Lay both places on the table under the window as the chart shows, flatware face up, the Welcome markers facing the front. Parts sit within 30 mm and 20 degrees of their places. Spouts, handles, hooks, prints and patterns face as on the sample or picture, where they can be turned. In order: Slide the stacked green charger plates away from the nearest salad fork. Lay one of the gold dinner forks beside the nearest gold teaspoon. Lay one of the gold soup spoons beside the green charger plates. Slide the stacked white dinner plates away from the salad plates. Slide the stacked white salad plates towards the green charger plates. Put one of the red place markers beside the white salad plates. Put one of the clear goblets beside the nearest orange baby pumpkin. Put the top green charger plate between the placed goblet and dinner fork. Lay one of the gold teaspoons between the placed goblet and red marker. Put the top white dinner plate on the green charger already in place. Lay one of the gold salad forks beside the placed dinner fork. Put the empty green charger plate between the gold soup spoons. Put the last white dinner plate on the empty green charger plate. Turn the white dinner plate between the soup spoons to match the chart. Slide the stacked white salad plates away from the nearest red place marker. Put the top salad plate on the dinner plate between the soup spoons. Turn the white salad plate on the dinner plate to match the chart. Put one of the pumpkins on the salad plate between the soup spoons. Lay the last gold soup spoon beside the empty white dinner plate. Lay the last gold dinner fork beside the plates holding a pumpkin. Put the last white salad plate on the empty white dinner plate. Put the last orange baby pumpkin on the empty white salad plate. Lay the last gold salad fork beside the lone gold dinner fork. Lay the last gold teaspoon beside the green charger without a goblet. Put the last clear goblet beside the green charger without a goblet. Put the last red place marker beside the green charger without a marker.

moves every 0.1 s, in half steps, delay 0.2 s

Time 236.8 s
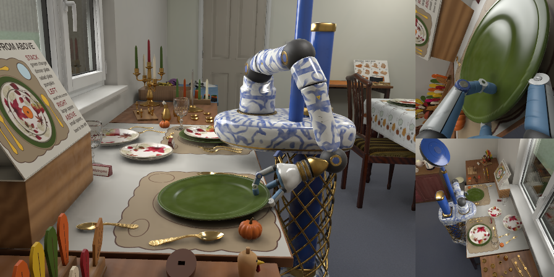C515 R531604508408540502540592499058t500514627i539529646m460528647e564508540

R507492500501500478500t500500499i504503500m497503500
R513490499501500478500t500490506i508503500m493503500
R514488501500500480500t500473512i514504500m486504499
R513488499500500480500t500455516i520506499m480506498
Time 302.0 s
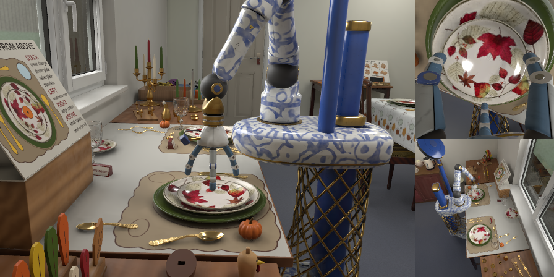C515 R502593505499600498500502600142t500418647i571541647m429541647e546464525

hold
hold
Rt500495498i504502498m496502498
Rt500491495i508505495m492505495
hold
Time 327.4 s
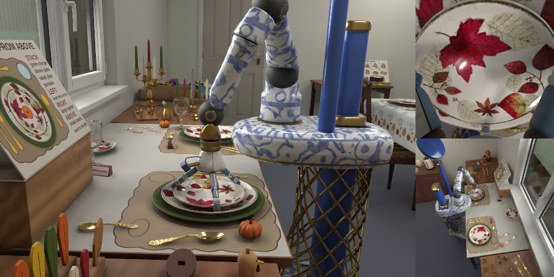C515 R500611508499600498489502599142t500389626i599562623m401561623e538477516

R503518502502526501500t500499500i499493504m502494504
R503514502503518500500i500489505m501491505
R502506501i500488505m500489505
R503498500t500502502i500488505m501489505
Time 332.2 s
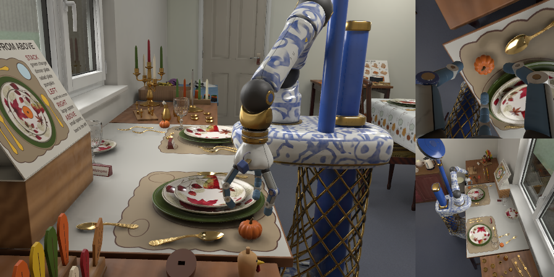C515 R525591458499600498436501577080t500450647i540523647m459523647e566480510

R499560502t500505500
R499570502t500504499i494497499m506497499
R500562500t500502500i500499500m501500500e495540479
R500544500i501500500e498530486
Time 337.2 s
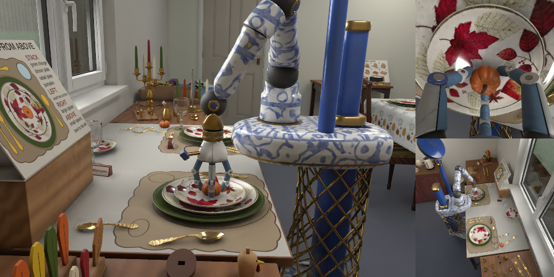C515 R501605509499600499501501600050t500468646i529517646m471517646e545474517

Rt500507498i490495497m509494497
R501500498498500499500t500502499i497498499m503498499
Rt500499500i501500500m499500500
R500498500t500499500i501501500m499501500
Rt500499500i501501500m499501500
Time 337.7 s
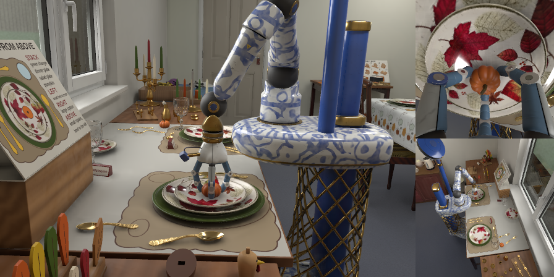C515 R502605509499600498501502600052t500467646i530517646m470517646e544473517

Rt500498500i502501500m498501500
Rt500494500i505503500m495503500
R500496500t500492500i507504500m493504500
R500482500i505503500
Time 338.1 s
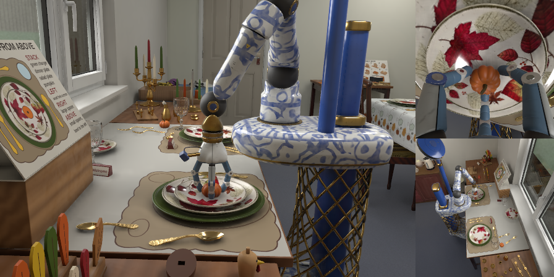C515 R502604509499600498501502600056t500465646i532518646m469518646e545473517

R502464501t500496500
R502442501
R500430500
R499436502
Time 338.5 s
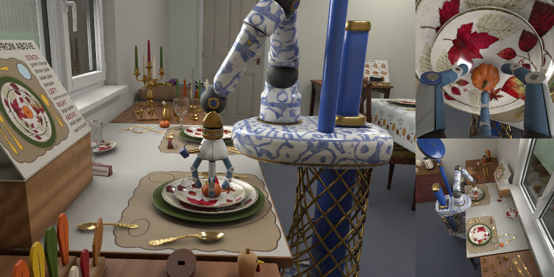C515 R502599509499600498501502600070t500457646i537521646m463522646e548469520

R499450502
R500472500
hold
hold
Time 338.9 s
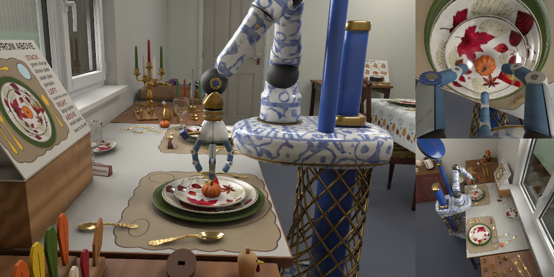C515 R502587509499600498501502600071t500457646i537521646m462522646e553463525

hold
R495486489500498500500t500505500i495497500m504497500
R492474474500496500500t500511500i490495500m509494500
R485476445500494500500t500512500i490494500m510494500
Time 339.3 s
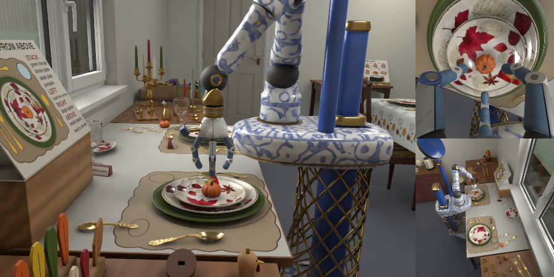C515 R501586508499600498500502600069t500458646i536521646m463522646e554463525

R481488420500490500500t500512500i490494500m510494500
R476500404500488500500t500510500i491495500m510494500e501546454
R474508400500488500500t500502499i497498499m503498499e495554452
R475514398500488500500t500506498i492495497m508496497
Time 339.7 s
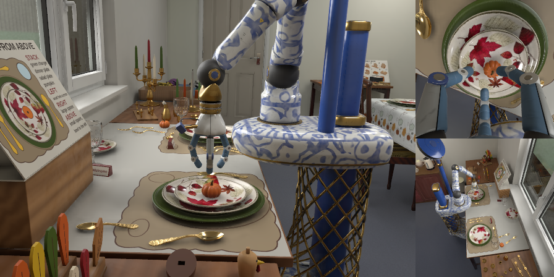C515 R498583493500600499494501600040t500473646i524514647m475514646e555468520

R474516400499488502500t500502500i498499500m503499500
R474520400499488502500t500502500i498499500m502499500
R475522401497488500500t500504499i494497498m506497498
R476522406497490500500t500498501i501501501m499501501
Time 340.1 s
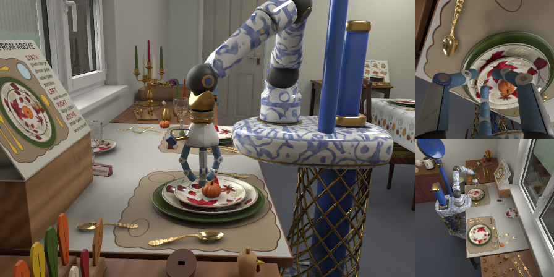C515 R493585475499600500486500599031t500476646i520511645m480512645e551481510

R478520418497490500500t500502500i497499500m502498500
R482516436497492500500t500499501i503502502m497501502
R488512452497494500500t500502500i498499500m502499500
R493508475t500499501i502501501m499501501
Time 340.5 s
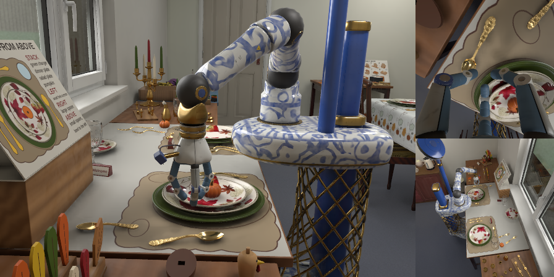C515 R489590455499600500478500598027t500478646i518511646m481511646e544495505

R499502492m499501501
hold
hold
R499516502
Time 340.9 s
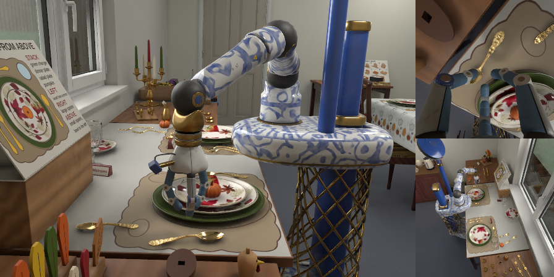C515 R488590452499600499477501597030t500477647i519512647m480511647e543498504

R499536502500502500500i501500500
R499556502
R500564503498504499500
R500562503
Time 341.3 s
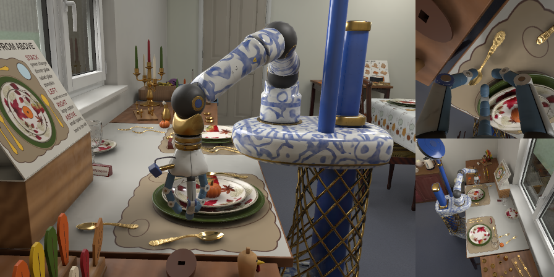C515 R488595452499600499478501598030t500477647i520512647m480512647e542501503

R502552501
R500538500
R500524500
R500514500
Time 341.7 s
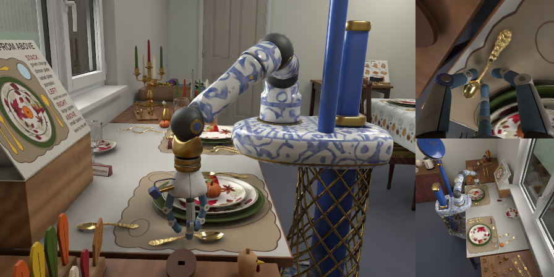C515 R488608452500600498479502598031t500477647i520512647m480512647e540508502

hold
hold
R500498500t500503500i498499500m502499500
R501492498t500505500i496498500m504497500
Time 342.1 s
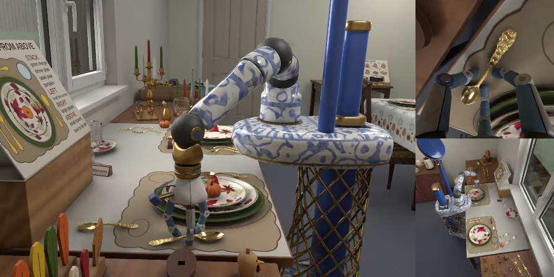C515 R488609452500600498479502598031t500477647i520512646m480512646e540509502

R501490498t500505500
R501492498t500505500i496498500m504497500
Rt500505500i496498500m504498500
Rt500505500i496498500m504498500
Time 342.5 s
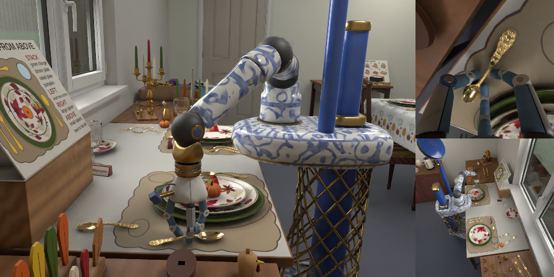C515 R488608451500600498479502598020t500483647i516509646m484509647e540508502

R500500500t500505500i496497500m505497500
Rt500505500i496497500m505497500
Rt500499500i496497500m505497500
Ri495497500m505496500
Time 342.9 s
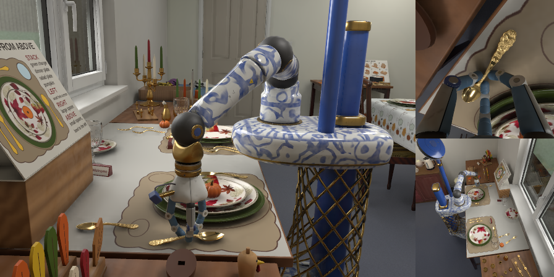C515 R488608451500600498479502598011t500487647i512508647m489507647e540508502

Rt500499499m505496499
Ri495497499m505496499
Ri495496499m501498499
Rt500504499i497497498m504497498
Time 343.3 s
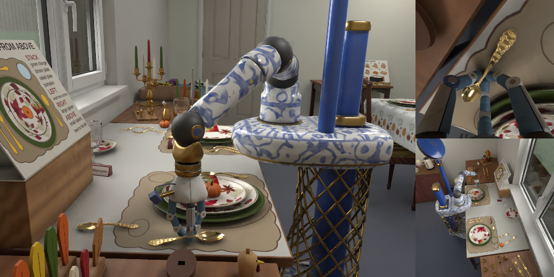C515 R488608451500600498479502598006t500485647i508505647m493505647e540508502

Rt500508497i493495495m508495495
R500498500t500510495i491494493m511494493
R500486500
R500468500t500509496m510493494
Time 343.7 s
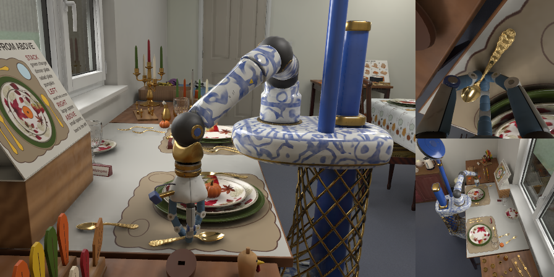C515 R488608451500600498479502598003t500486647i506504646m494504647e540508502

R500446500i491494495
R500428500
R500428500
R500444500
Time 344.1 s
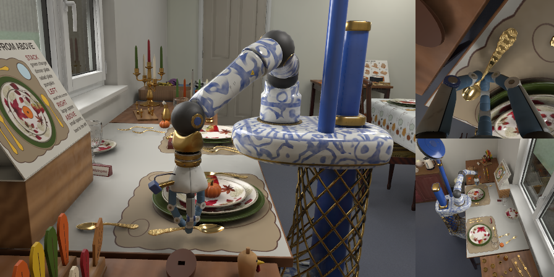C515 R488598451500600498479502598003t500486647i506504646m495504647e542502503

R500468500
hold
hold
hold
